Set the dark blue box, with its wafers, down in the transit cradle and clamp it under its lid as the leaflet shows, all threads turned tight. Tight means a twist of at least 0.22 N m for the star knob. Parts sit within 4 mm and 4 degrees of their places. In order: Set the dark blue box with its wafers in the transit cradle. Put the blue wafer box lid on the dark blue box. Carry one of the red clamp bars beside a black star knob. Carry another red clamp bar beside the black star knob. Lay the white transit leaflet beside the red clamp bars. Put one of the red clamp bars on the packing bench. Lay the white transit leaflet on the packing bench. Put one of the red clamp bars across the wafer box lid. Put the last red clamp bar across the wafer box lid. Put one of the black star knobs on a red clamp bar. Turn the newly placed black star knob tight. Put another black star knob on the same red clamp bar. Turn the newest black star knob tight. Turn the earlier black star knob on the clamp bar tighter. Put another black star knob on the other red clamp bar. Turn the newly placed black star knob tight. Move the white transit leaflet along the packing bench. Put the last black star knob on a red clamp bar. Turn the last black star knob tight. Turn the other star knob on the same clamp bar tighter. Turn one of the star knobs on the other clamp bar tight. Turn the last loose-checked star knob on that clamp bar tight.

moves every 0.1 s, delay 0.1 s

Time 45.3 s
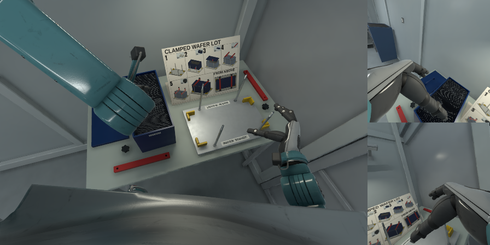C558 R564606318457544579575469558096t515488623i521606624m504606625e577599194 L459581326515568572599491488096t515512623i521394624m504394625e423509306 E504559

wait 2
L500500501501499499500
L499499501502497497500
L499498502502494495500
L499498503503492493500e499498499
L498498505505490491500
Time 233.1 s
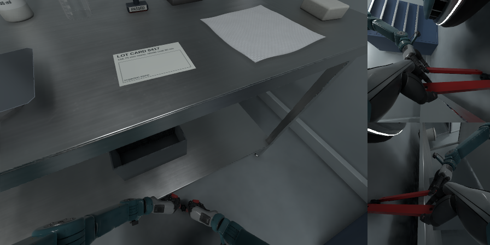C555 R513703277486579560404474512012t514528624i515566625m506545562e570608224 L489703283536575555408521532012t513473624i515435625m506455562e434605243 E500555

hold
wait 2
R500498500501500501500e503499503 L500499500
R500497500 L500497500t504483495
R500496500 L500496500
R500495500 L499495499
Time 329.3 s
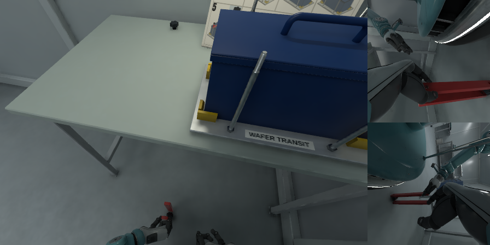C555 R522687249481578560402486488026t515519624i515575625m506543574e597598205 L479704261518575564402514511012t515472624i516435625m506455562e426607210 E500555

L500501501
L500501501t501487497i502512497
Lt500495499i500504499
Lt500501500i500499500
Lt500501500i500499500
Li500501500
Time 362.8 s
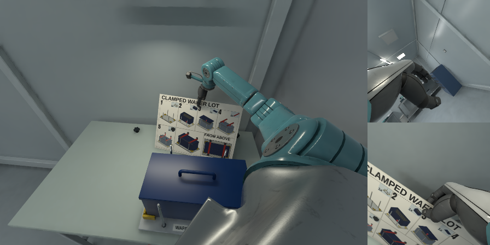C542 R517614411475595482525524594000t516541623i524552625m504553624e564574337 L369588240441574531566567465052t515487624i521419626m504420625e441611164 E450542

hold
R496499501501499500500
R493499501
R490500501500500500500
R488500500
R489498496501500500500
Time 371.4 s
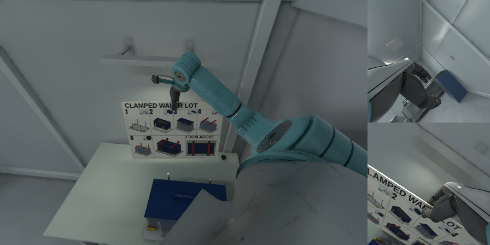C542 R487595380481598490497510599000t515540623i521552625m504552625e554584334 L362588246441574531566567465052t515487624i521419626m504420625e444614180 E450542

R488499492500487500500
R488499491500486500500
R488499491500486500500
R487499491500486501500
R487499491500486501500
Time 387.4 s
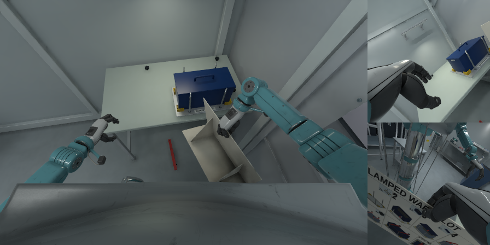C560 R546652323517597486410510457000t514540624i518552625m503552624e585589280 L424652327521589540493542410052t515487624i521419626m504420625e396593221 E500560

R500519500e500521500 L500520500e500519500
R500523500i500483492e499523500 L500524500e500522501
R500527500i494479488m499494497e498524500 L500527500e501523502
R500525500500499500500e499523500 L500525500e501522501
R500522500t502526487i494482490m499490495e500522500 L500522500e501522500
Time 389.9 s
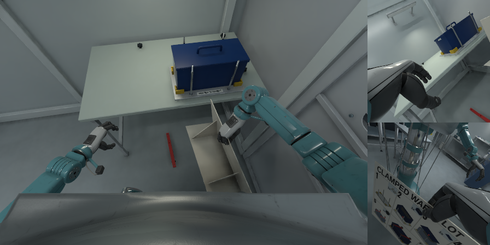C560 R547653315517597486411510456000t514541623i517553625m503551624e588593273 L424654319521589539493542409052t515487624i521419626m504420625e396594214 E500560

R500520500e503523501 L500520500e500520500
R500520500e503523501 L500521500e500520500
R500519500e504523501 L500519500e500520499
R500515501m500493496e505522501 L500516500e499519498
R500511501e504517501 L500512499e499515498
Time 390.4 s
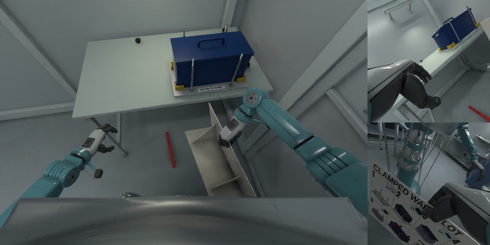C560 R547653311517598486411510456000t514541623i517553625m505552624e589593270 L424653316521589540493542409052t515487624i521419626m504420625e396592211 E500560

R499506500e503510501 L500507500501500500500e499508499
Le500503500
R500500500
hold
hold
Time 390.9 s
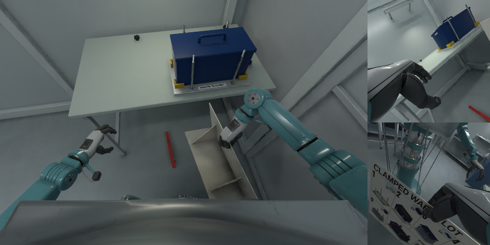C560 R547651310517598486411510456000t514541623i517553625m504552624e590592269 L424651314521589540493543410052t515487624i521419626m504420625e396591209 E500560

Rt502525488i503482492m500493497
hold
R500502500 L500502500
R500506500e501506500 L500506500e500505500
R500511499e502512500 L500512500e500510500
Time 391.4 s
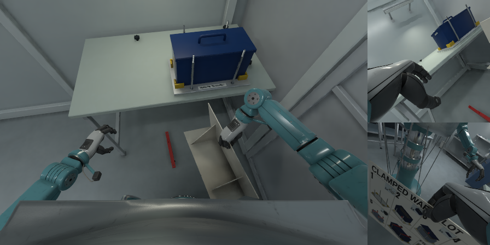C560 R547651310517598486411510456000t514541623i517553625m504552625e590592269 L424651314521589540493542410052t515487624i521419626m504420625e396591209 E500560

R500515499e503517500 L500516500e500515500
R500518500e503520501 L500518500e500517500
R500521500e503522502 L500522499499500500500e500519501
R500525500e502523502 L500526500e501521502
R500526500e502523502 L500527500e502521502
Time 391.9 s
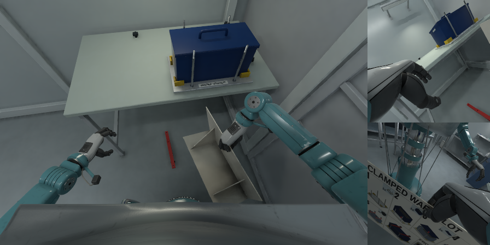C560 R547652306517597486411510456000t513541623i518553625m504552625e592594266 L424652310521590539493542409052t515487624i521419626m504420625e396591206 E500560

R500523500e503523502 L500524500e501520501
R500521500e503523502 L500522500e500519501
R500521500e503523502 L500522500e500519501
R500520500e504522502 L500520500e500519500
R500520500e504522502 L500521500e501519500
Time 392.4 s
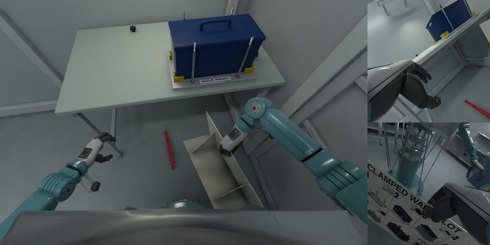C560 R547653302517597486411510456000t513541623i518553625m504553625e593594262 L424653306521590539493541409052t515487624i521419626m504420625e397589203 E500560

R500519500499500500500e504522502 L500521499e501518501
R500521500e503522502 L500522499e500518501
R500520500e504522502 L500521500e500518501
R500521500e504523502 L500522500e501519502
R499520500e504523502 L500521500e501519501
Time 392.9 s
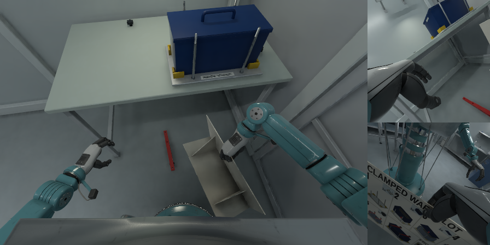C560 R547653296517597485411509456000t513541623i518553625m504553625e595595258 L424653300521590539493542409052t515487624i521419626m504420625e397589197 E500560

R500522500e504523502 L500522500e501519501
R500521500e505522502 L500521500e501518501
R500521500e505522502 L500522500e501518502
R499520500e504522502 L500521500e500518502
R500521500t502524489i502481491m501492496e504522502 L500521500e501518502
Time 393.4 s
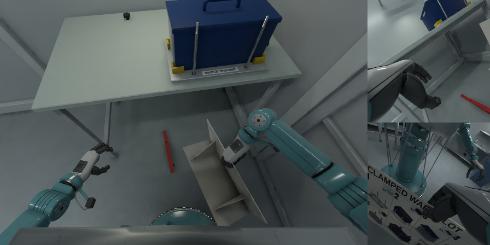C560 R547652290517597485411509456000t513541623i518553625m504552625e597595253 L424653294521590539493542409052t515487624i521419626m504420625e398586192 E500560

R500521500e504521502 L500521500e501518502
R500519501e505521502 L500520500e501517502
R500518500i500483492e505521503 L499520500e501517502
R500520500e505521503 L500521500e501517502
R500520500e505521503 L500521500e501517502
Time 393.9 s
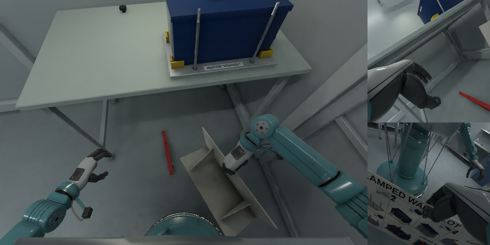C560 R547651284517597485411509456000t513540623i520552625m504553625e599594248 L424652288521590539493542409052t515487624i521419626m504420625e398583187 E500560

R500521500t503525488i498486493m500490494e505521503 L500521500e501517502
R500521500e505521502 L500521500e501517502
R500521500e505521503 L500521500e502517502
R500519501i496488495m501490495e505521503 L500521500e502517502
R500517501e506520503 L500519500e502516502
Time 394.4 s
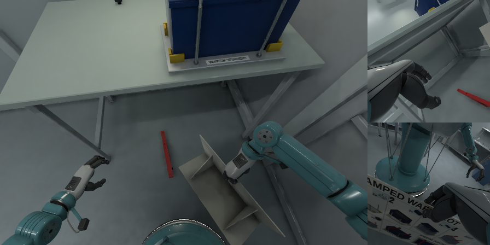C560 R547651277517597485411509456000t513540623i524550624m503554625e602593243 L424651281520590539493542409052t515487624i521419626m504420625e398580182 E500560

R500514500501500500500e507518504 L500514501e501514501
R499510500t505525489i496486493e507513503 L500510501501500500500e501510500
R500505500e504506503 L500506500e501506500
R500501501i498484492e502501502 L500502500e501502500
hold
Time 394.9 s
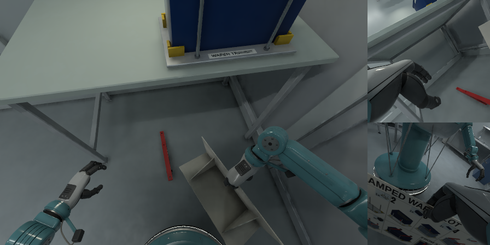C560 R547647272517598486411510456000t511540623i517552625m503553625e605591239 L425647276521589540493542410052t515487624i521419626m504420625e399576176 E500560

hold
Rt506525488i496487494
hold
Rt508526488i495490495m502489494
R500503500500497500500i496488494
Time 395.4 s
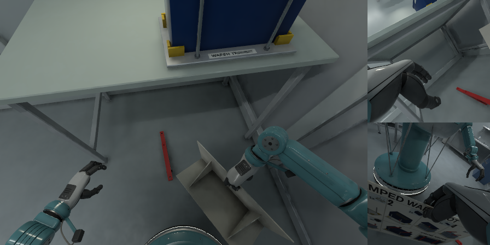C560 R547648272517598486411510456000t512540623i524550624m503554626e605591240 L424648276521589540493542410052t515487624i521419626m504420625e399576176 E500560

R500507500500494500500
R499510501500492500500t508525488i497485493
R500511501500490500500
R500512501500488500500
R499514501500487500500
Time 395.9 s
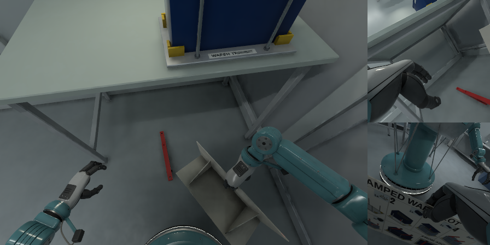C560 R547652272519598489417510445000t513540623i520552625m505554625e601592243 L424648276521589540493542410052t515487624i521419626m504420625e399576176 E500560

R499515502501487500500
R500515502500487500500
R500515502500487500500
R499515501500486500500
R500515501500486500500
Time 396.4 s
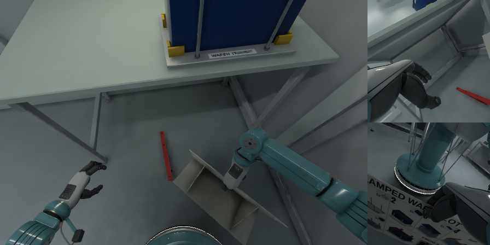C560 R547661273521598493433510426000t513540623i520552625m505553625e596594248 L424648276521589540493542410052t515487624i521419626m504420625e399576176 E500560

R500515500500486500500t509525488i500484492
R500515500501487500500
R499515500501487500500
R500516500500486500500
R500516500500486500500
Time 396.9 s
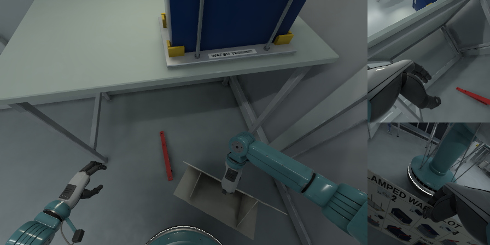C560 R547669274522598499453510412000t514540623i518552625m505553625e590595252 L424648276521589540493542410052t515487624i521419626m504420625e399576176 E500560

R500515500500487500500
R499513500500488500500
R500511500500489500500
R500510499500491500500
R500508499501493500500
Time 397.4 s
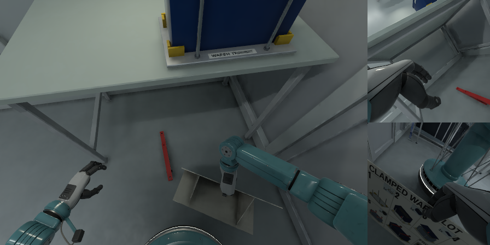C560 R547677274521598504474509404000t515540623i518552625m505552625e584597254 L425648276521589540493542410052t515487624i521419626m504420625e399576176 E500560

R500506500501495500500
R500502500500497500500
hold
hold
hold
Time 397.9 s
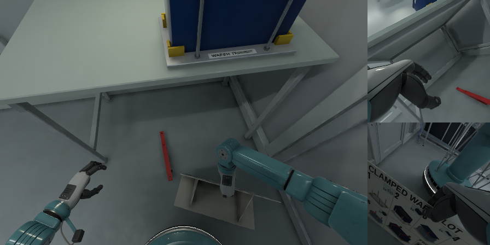C560 R547679274521598505481510402000t515540623i518552625m505552625e583597255 L424648276521589540493542410052t515487624i521419626m504420625e399576176 E500560

B505500500
B517501499
B531502498
B544502498
Rt506525488i501482492m500492495 B553502497
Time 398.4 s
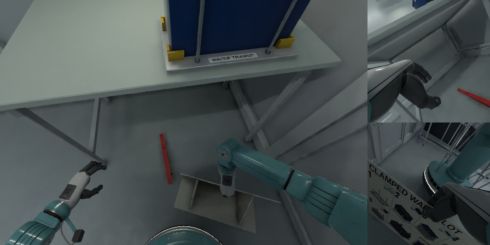C560 R547679274521598505481510402000t515540623i518552625m505552625e583597255 L424648276521589540493542410052t515487624i521419626m504420625e399576177 E500560

B558503497
B559503497
Ri497484493 B555502497
B547502497
Ri496486493 B536502498
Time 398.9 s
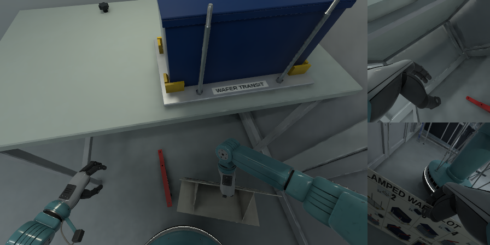C560 R547679273521598505480509402000t516540624i524552625m504553625e583597257 L424648276521589540493542410052t515487624i521419626m504420625e399576179 E500560

B522501499
B508500500
Ri499483492
hold
Rt505524489i500481491m501492496
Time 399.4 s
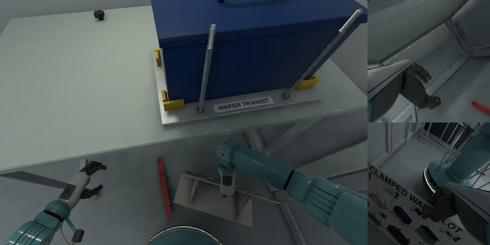C560 R547679274521598505480510402000t516541623i519553625m504552624e583597255 L425648276521589540493542410052t515487624i521419626m504420625e399576177 E500560

hold
hold
Rt501525488i498482491m500495497 E498500
Ri497484492 E486503
E471507
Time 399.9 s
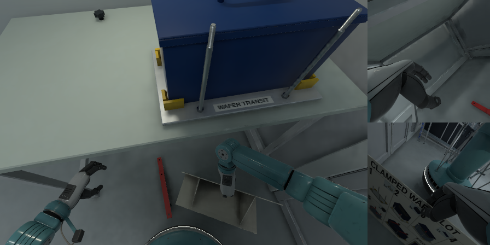C560 R547679274521598505481510402000t518540624i523552625m504552624e583597255 L424648276520589540493542410052t515487624i521419626m504420625e399576176 E500560

E465509
hold
hold
hold
Rt500525489i496485493
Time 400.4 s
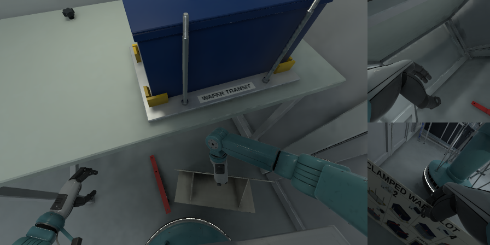C562 R541678280520598508494510401000t518540624i524552625m504552624e579596266 L419647266515589543505542410052t515487624i521419626m504420625e407576164 E492562

hold
hold
Ri498483492
R500500501
R501502503
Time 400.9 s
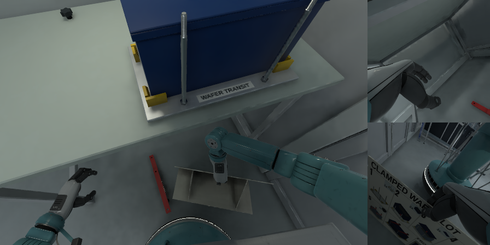C562 R541678280520598508494510401000t517541624i521553625m504552624e579596266 L419647266515589543505542410052t515487624i521419626m504420625e408576164 E492562

R502504505500499500500
R502505507
R503507508500498500500t500524489
R503508509
R503508510500498500500
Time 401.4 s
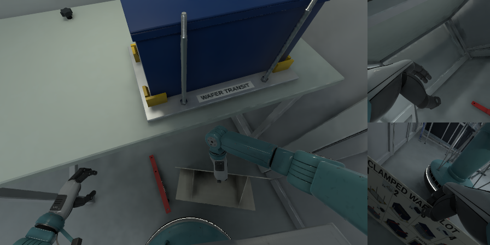C562 R542682283520598508496509401000t517541624i522553625m504552624e576596268 L419647266515589543505542410052t515487624i521419626m504420625e408576164 E492562

R503508510
R503508510500498500500
R504509510
R503509509501498500500t499524489
R502510505
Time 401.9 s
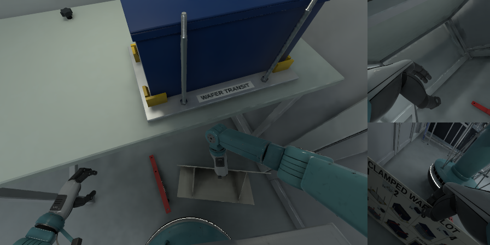C562 R544687289520598509499509400000t517541624i522553625m504552624e570595271 L419647266515589543505542410052t515487624i521419626m504420625e408576164 E492562

R500511501
R500509495
R499507491501500500500
R500505487
R500505487502500500500
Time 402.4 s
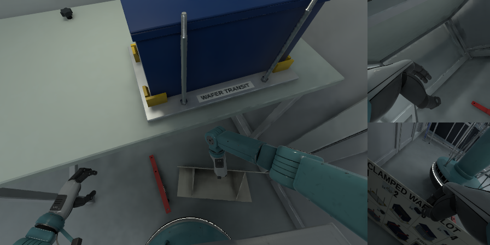C562 R544691288520598510500510401000t517541624i522553625m504552624e567596270 L419647266515589543505542410052t515487624i521419626m504420625e408576164 E492562

R500505486
R500506486502500500500
R500506487
R500506487501500499500t498523488i498482491m501493497
R500506488501500500500
